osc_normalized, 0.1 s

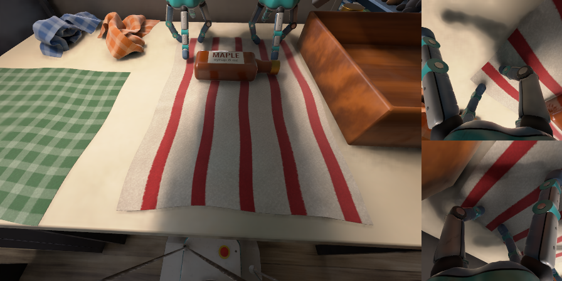R 617 -120 13, 7 -1 -100, 0 100 -1, 36, tips 0 -25 123, 94 0 110, 0 24 123, -93 0 111. L 617 82 13, 9 -1 -100, 2 -100 1, 36, tips 0 25 123, 96 0 108, 0 -24 123, -94 0 110. Base. Head 3 54. Camera 148 4 211, 58 3 -81, 5 -100 0

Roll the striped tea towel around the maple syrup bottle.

[0.000, 0.000, 0.000, 0.000, 0.000, 0.000, 0.56, 0.000, 0.006, 0.000, 0.000, 0.000, 0.000, 0.000, -0.006, 0.000, 0.000, 0.000, 0.000, 0.000, 0.000, 0.000, 0.000, 0.000, 0.000, 0.58, 0.000, -0.006, 0.000, 0.000, 0.000, 0.000, 0.000, 0.006, 0.000, 0.000, 0.000, 0.000, 0.000, 0.000, 0.000, 0.000, 0.000]
